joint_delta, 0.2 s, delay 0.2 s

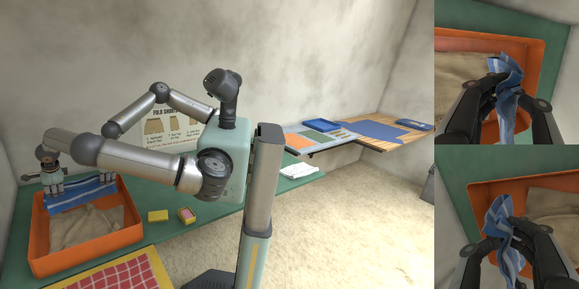R joints 118 -4 -124 84 -70 12 42, 612 -30 188, 30 -23 -92, -60 71 -38, 6, tips 0 -8 142, 23 10 145, 0 16 147, -23 9 145. L joints 106 14 -122 58 -50 24 -86, 762 103 187, 29 -23 -93, 59 -72 36, 4, tips 0 6 142, 23 -6 144, 0 -16 147, -23 -8 145. Torso joints 726. Base. Camera -14 828 830, 11 -90 -42, -99 -15 7

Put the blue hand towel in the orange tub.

R478484494506510480526494t500516492i500492497m500485494r500492496 L484530503543517465505496t500485491i500505498m500516494r500507497
